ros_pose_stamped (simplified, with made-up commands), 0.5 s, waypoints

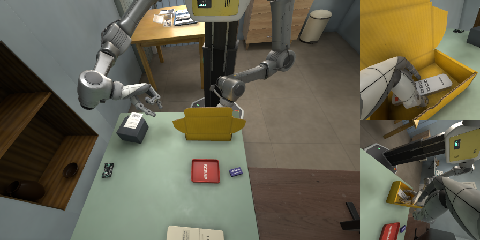R 651 -110 252, 15 62 -77, -97 24 0, 15, tips 15 28 135, 17 72 136, 7 47 81, -11 43 71. L 530 67 20, 1 -40 -92, -100 -6 1, 35, tips 13 -14 134, 16 -84 135, 7 -47 78, -11 -43 70. Base. Camera 988 182 715, -53 -31 -79, -33 93 -14
right_pose: {position: {x: 0.6510, y: -0.1099, z: 0.2520}, orientation: {x: -0.580, y: 0.740, z: 0.210, w: 0.268}}
right_gripper: {position: 0.0151}
right_thumb: {thumb_x: 0.0149, thumb_y: 0.0284, thumb_z: 0.1345}
right_index: {index_x: 0.0167, index_y: 0.0724, index_z: 0.1358}
right_middle: {middle_x: 0.0067, middle_y: 0.0470, middle_z: 0.0807}
right_ring: {ring_x: -0.0109, ring_y: 0.0431, ring_z: 0.0714}
left_pose: {position: {x: 0.5298, y: 0.0673, z: 0.0198}, orientation: {x: 0.712, y: -0.672, z: 0.144, w: 0.144}}
left_gripper: {position: 0.0351}
left_thumb: {thumb_x: 0.0127, thumb_y: -0.0145, thumb_z: 0.1338}
left_index: {index_x: 0.0163, index_y: -0.0842, index_z: 0.1355}
left_middle: {middle_x: 0.0070, middle_y: -0.0473, middle_z: 0.0781}
left_ring: {ring_x: -0.0108, ring_y: -0.0430, ring_z: 0.0700}
base: {forward: 0.0000, left: 0.0000, turn_left: 0.000}

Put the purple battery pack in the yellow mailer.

right_pose: {position: {x: 0.6509, y: -0.1100, z: 0.2521}, orientation: {x: -0.580, y: 0.740, z: 0.210, w: 0.268}}
right_gripper: {position: 0.0154}
right_thumb: {thumb_x: 0.0148, thumb_y: 0.0277, thumb_z: 0.1347}
right_index: {index_x: 0.0166, index_y: 0.0728, index_z: 0.1358}
right_middle: {middle_x: 0.0066, middle_y: 0.0471, middle_z: 0.0800}
right_ring: {ring_x: -0.0109, ring_y: 0.0432, ring_z: 0.0717}
left_pose: {position: {x: 0.5297, y: 0.0672, z: 0.0493}, orientation: {x: 0.712, y: -0.672, z: 0.144, w: 0.144}}
left_gripper: {position: 0.0328}
left_thumb: {thumb_x: 0.0128, thumb_y: -0.0170, thumb_z: 0.1338}
left_index: {index_x: 0.0164, index_y: -0.0835, index_z: 0.1355}
left_middle: {middle_x: 0.0070, middle_y: -0.0468, middle_z: 0.0804}
left_ring: {ring_x: -0.0109, ring_y: -0.0430, ring_z: 0.0713}
base: {forward: 0.0000, left: 0.0001, turn_left: 0.000}
